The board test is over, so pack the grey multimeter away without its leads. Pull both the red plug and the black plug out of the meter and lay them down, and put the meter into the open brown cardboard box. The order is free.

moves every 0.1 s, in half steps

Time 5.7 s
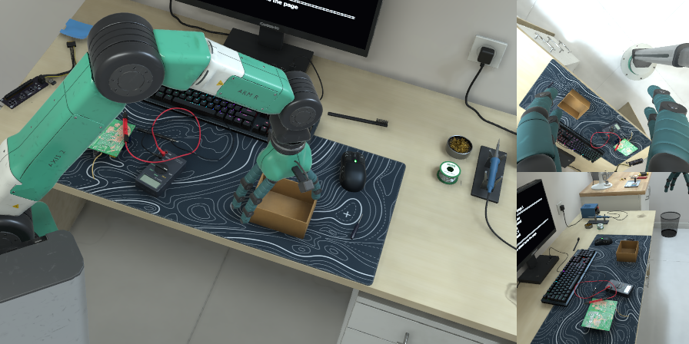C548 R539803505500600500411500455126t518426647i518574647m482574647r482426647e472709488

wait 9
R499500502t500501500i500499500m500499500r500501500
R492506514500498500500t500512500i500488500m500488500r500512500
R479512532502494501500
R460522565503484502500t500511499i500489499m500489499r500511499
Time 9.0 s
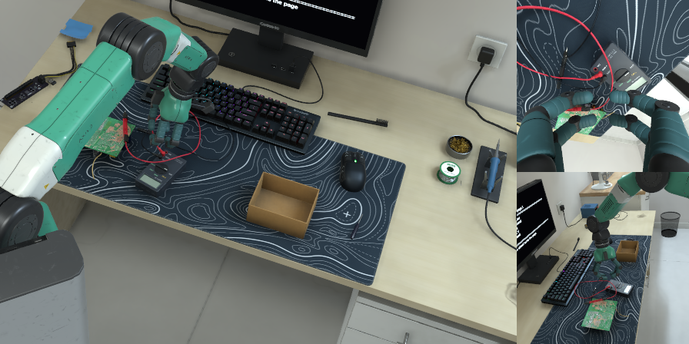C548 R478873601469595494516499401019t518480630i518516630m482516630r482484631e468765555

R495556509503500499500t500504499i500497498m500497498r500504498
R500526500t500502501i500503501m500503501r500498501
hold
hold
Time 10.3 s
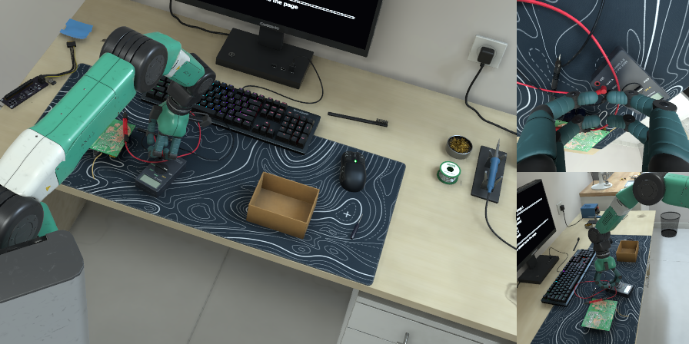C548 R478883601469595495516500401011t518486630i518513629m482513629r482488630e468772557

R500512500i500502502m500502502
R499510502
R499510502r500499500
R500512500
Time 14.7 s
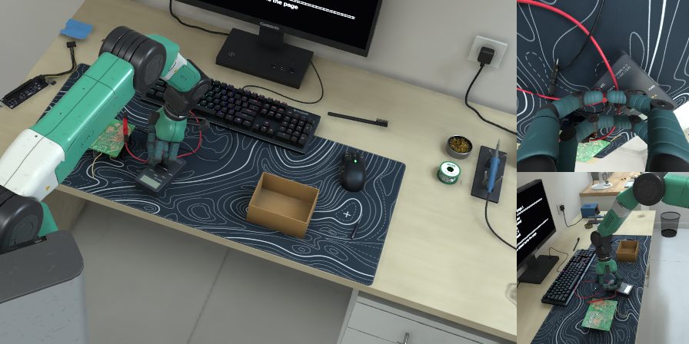C548 R478886601474597499516503401003t519493631i518512631m482520628r482509628e468771557

R501500503508500491500
R501500503509500489500
R502500501509500489500
R502498501508500491500
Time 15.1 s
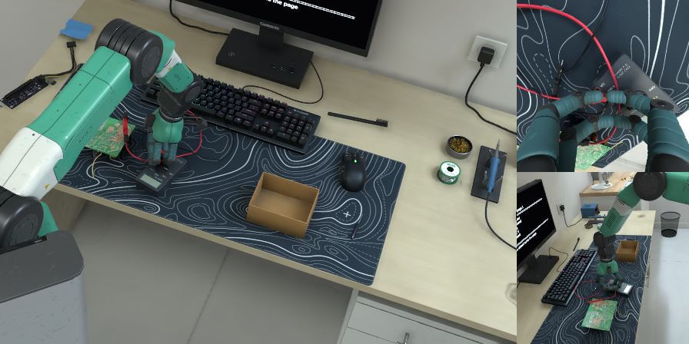C548 R478887602481598505516508402003t519493631i518512631m482520628r482509628e466767557

R500498500508500491500
R499500502508500491500
R499500502508500491500
R502500501505500491500
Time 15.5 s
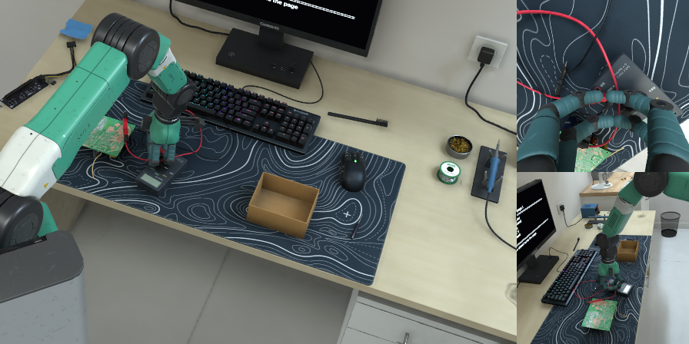C548 R478887602488599510517512402002t519493632i518512631m482520628r482509628e464764557

R502498501503500495500
hold
R500500500
hold
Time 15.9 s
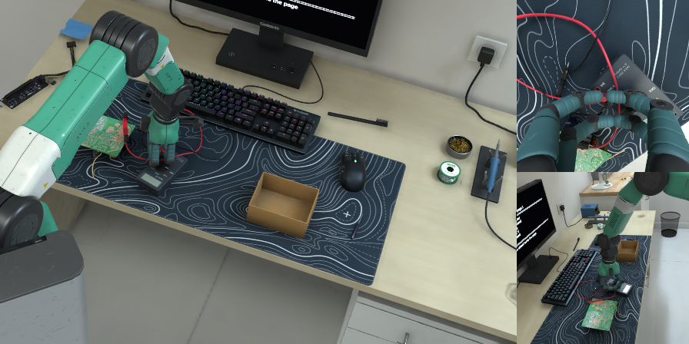C548 R479886602490599511517513402002t519493632i518512631m482520628r482509628e464763557

hold
R500500500501500498500
R500502500502500497500
R500502500505500496500
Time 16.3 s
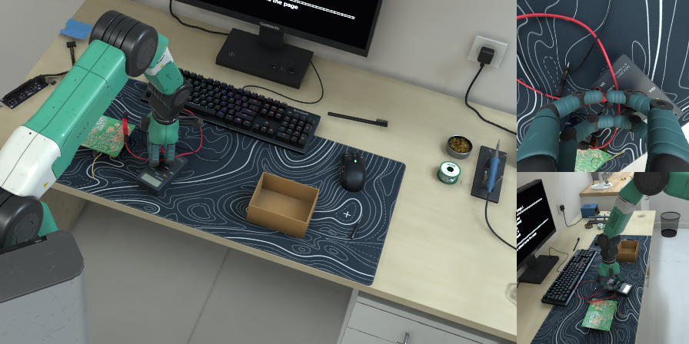C548 R479887602491599512517513402002t519493632i518512631m482520628r482509628e464763557

R500502500506500494500
hold
hold
hold
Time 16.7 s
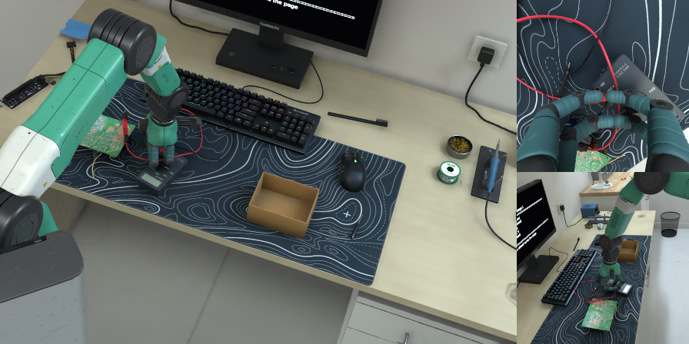C548 R479887602494599514517515403002t519493632i518511631m482520628r482509628e463762557

R500500500495500509500
R500500500487500518500
R501500498483500522500
R501500498482500524500
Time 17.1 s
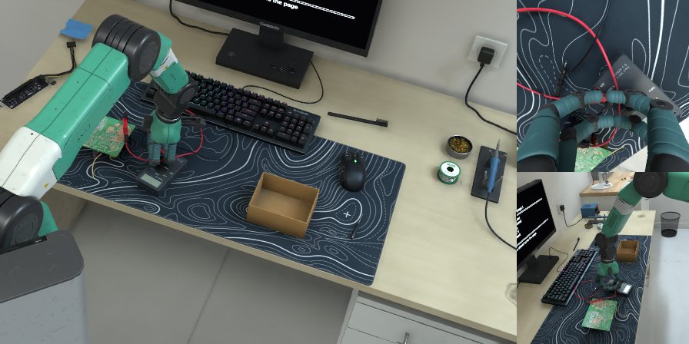C548 R479887602484598506516509402002t519493632i518512631m482520628r482509628e465766557

R498500499482500524500
R498502499483500522500
R499502497489500515500
hold
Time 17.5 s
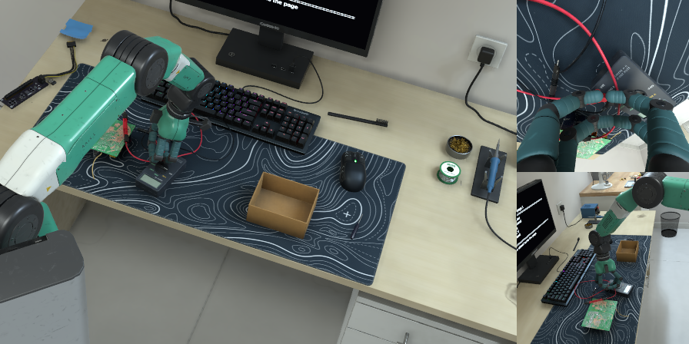C548 R478886602470595495516500401002t519493632i518512631m482520628r482509628e469775557

hold
hold
Rm500493503r500500502
Rm500499504r500487509
Rm500505504
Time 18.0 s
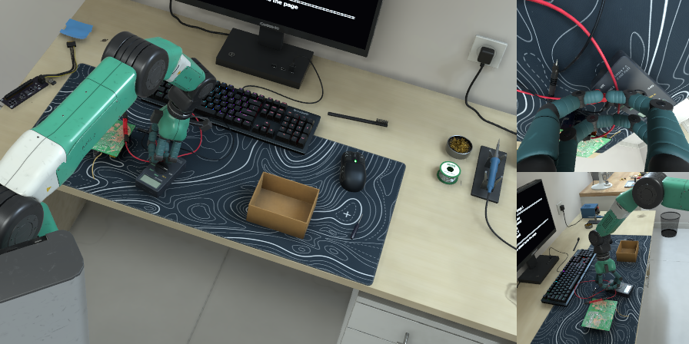C548 R478886602469595495516500401002t519493632i518512631m482519631r482506631e469775557

Rm500509504r500486508
Rr500486507
Rm500506504r500487506
Rm500504503r500489505
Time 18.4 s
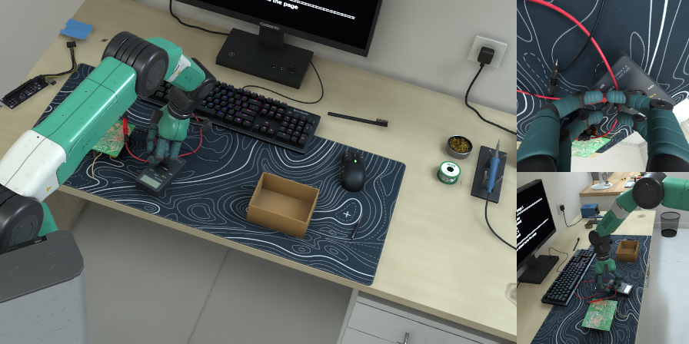C548 R478886602469595495516500401002t519493631i518512631m482528635r482491640e469775557

Rm500504503r500491504
hold
hold
hold
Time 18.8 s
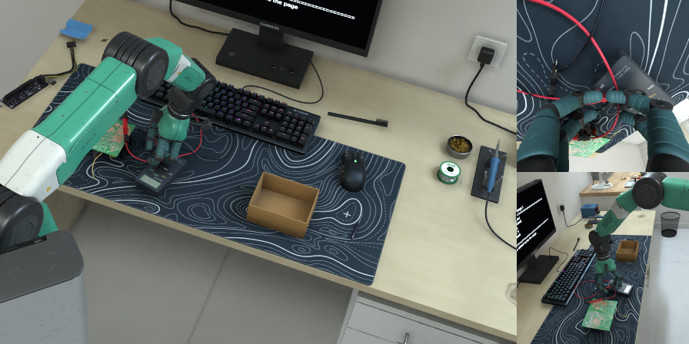C548 R478886602469595495516500401003t519493631i518511631m482531638r482483643e469775557

hold
Rm500504503r500496503
hold
Rm500504503
Rm500505503
Rm500505502
Rm500505502
Rm500506502
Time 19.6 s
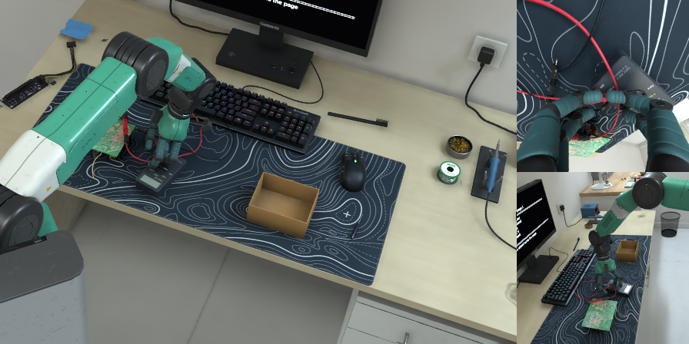C548 R478886602469595495516500401003t519493632i518511631m482537642r482479646e469775557

hold
hold
R498504499
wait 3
R498504499502500497500
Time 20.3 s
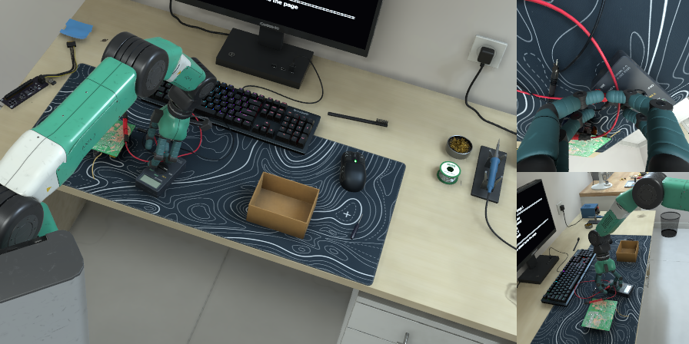C548 R478886602469595495516500401001t519494632i518512632m482538643r482479646e469775557

R498502499506500494500
R497500498510500494500m500506502
R498500499511500493500m500507502
R499502497512500491500
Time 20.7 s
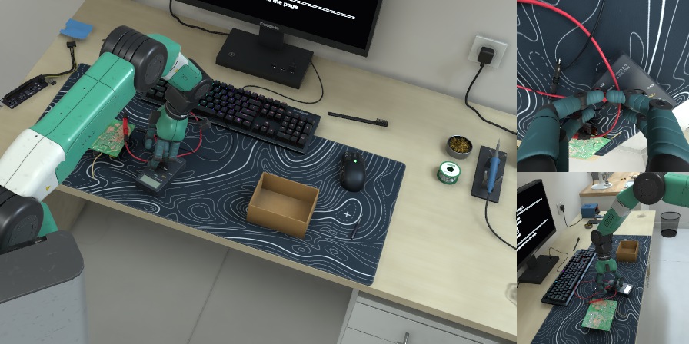C548 R478885602473596500516504401001t519495632i518512632m482538643r482479646e468771557

R498504499512500491500
R498502499514500492500m500508502
R500502500515500490500
R500502500513500489500
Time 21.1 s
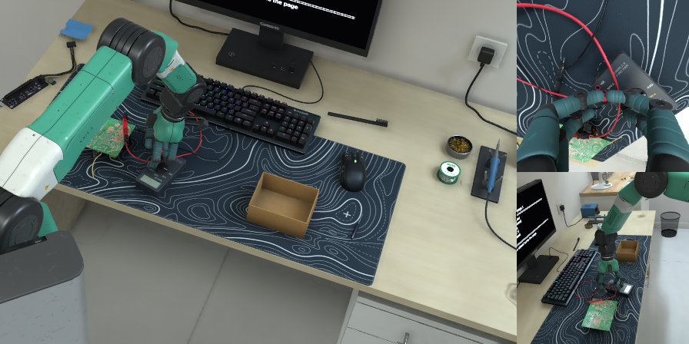C548 R478885601478597507516511402001t519495632i518512632m482538643r482479646e467766556

R500504500512500491500
R500504500514500492500
R500502500514500492500
R499504502511500493500
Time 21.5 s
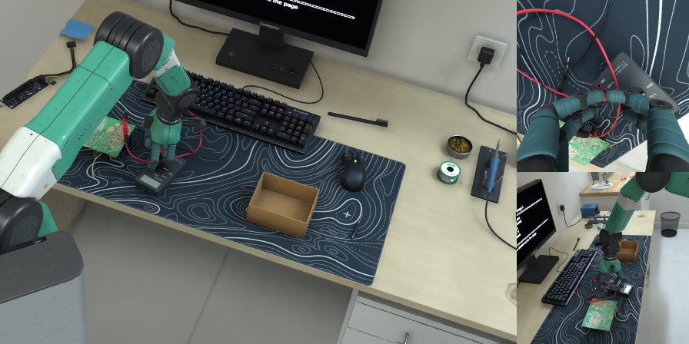C548 R478884601483598514516517403001t519495632i518512632m482538643r482479646e466762555

R501506503
hold
R501506503504500498500
hold
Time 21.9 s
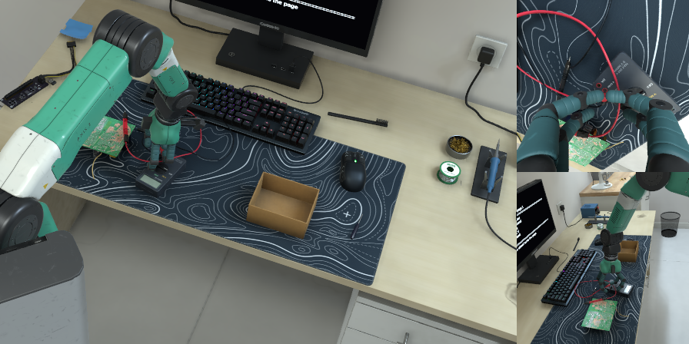C548 R478884601484598515517518403001t519494632i518512632m482538643r482479646e466761555

hold
R502500504
R500494507503502499500
R499484522497510505500m500506502
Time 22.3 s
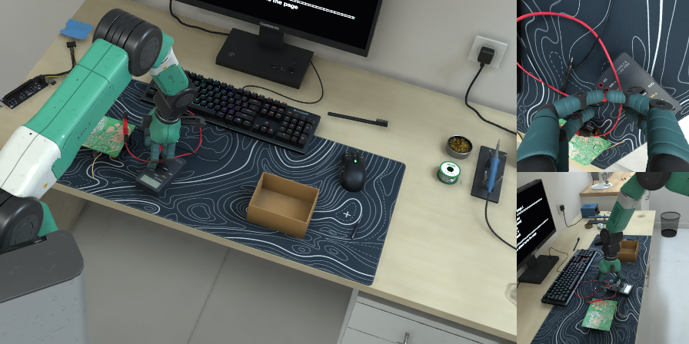C548 R478883602484597515515518403001t519494632i518512632m482544644r482479646e466760554

R496476535491520511500m500505502
R495480545486534520500m500504502
R492490553484544528500m500504501
R492508553485548533500
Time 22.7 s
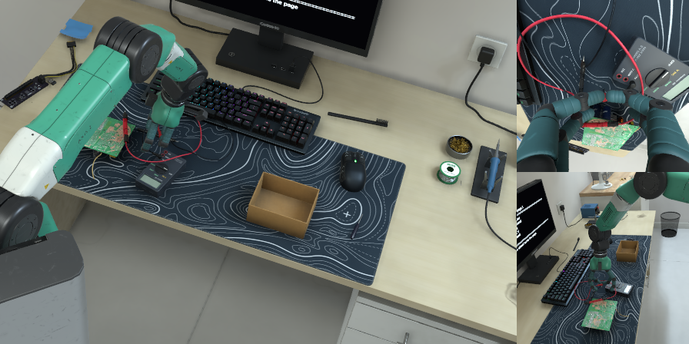C548 R476879612472595511488508401000t519495631i518512632m482549646r482479646e466766556

R494522550490546533500
R496536535492532526500
R498544520496518514500
R498536508
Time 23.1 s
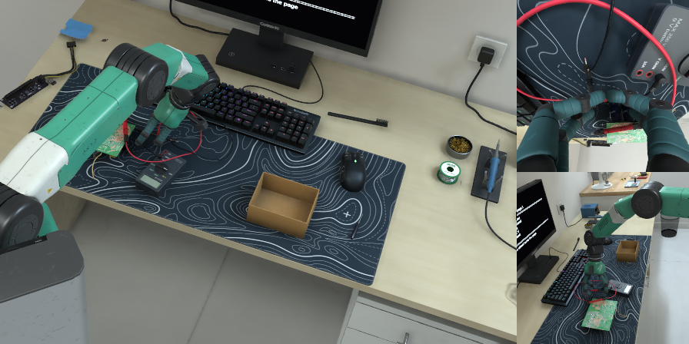C548 R475886618460591513468499405000t519496630i518512632m482549646r482479646e469783558

R498524503
R499510502
hold
hold
Rt500497502i500490494m500493499r500487497
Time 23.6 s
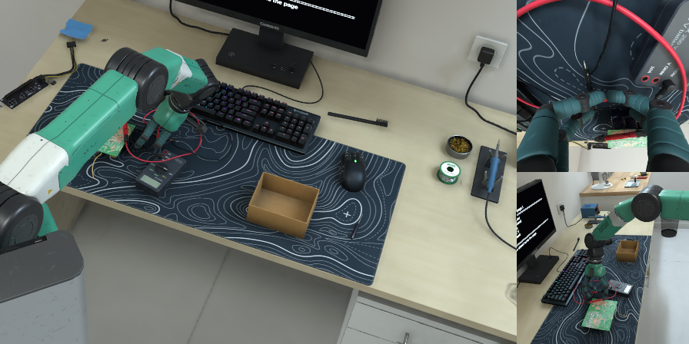C548 R474889619460591514467500406000t519496630i518512632m482549646r482479646e469786558

Rt500464512i500498499m500487490r500489484
Rm500487489
Rm500487486r500499488
Rm500489492r500506496
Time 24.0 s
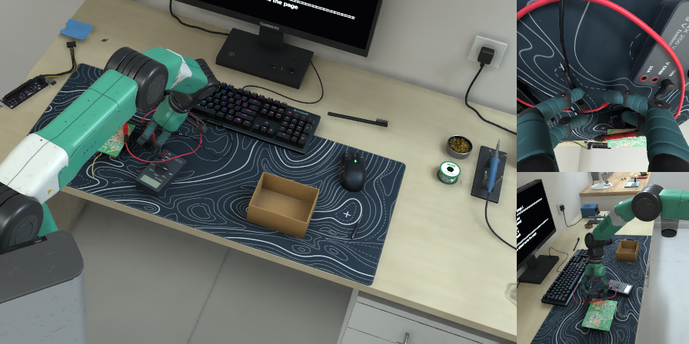C548 R475889619460591514467500406029t519463642i518509631m482534635r482470631e469786558

Rm500489495r500512499
Rm500491499r500512500
Rt500506498i500503498m500495498r500504499
Rt500518488i500493492m500486493r500511493
